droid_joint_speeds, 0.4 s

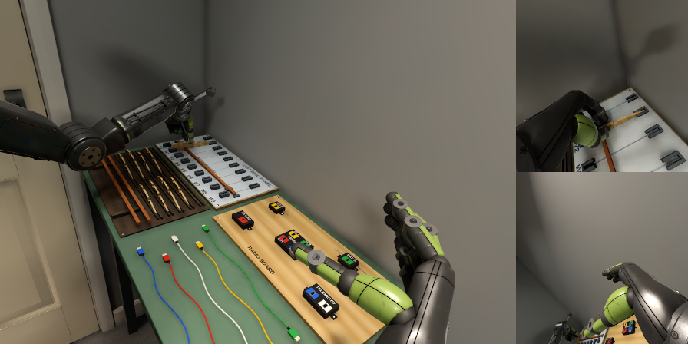R joints 2 24 34 118 -74 61 -150, 417 -276 288, 19 98 7, 94 -20 26, 96, tips 15 -12 123, 21 106 124, 4 106 125, -13 107 122, -28 104 102. L joints 47 21 1 58 -19 -79 77, 631 508 40, 30 1 -96, -8 -100 -4, 8, tips 15 -35 124, 22 -58 124, 5 -57 124, -10 -40 66, -21 -39 59. Torso joints 453. Base. Camera 174 -407 484, 57 67 -49, 79 -61 9

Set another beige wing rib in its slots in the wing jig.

[0.00, 0.00, 0.00, 0.00, 0.00, 0.00, 0.00, 0.00, 0.000, 0.000, 0.000, 0.000, 0.000, 0.000, 0.000, 0.000, 0.000, 0.000, 0.000, 0.000, 0.000, 0.000, 0.000, -0.39, 0.22, 0.20, 0.73, 0.64, -0.05, -0.83, 0.88, 0.000, 0.003, 0.000, 0.003, -0.007, 0.003, 0.002, -0.007, 0.002, 0.000, 0.000, 0.000, 0.000, 0.000, 0.000, 0.000, 0.000, 0.000, 0.000]
